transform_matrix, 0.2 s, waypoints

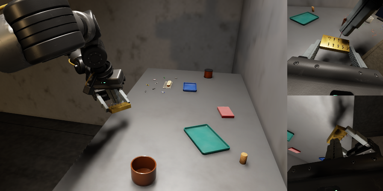R 561 -199 126, 35 21 -91, -74 65 -13, 1. L 574 -167 84, 12 -93 -33, -99 -13 0, 80. Camera 333 -880 472, 40 81 -42, 89 -45 -1
right matrix: -0.569 -0.744 0.349 0.561 -0.725 0.655 0.214 -0.199 -0.388 -0.131 -0.912 0.126; gripper: 0.001
left matrix: 0.048 -0.991 0.124 0.574 -0.330 -0.133 -0.935 -0.167 0.943 0.004 -0.333 0.084; gripper: 0.080

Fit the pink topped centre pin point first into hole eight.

right matrix: -0.380 -0.894 0.237 0.563 -0.853 0.438 0.283 -0.198 -0.357 -0.094 -0.929 0.126; gripper: 0.005
left matrix: 0.047 -0.991 0.124 0.573 -0.325 -0.133 -0.936 -0.167 0.944 0.004 -0.329 0.085; gripper: 0.070
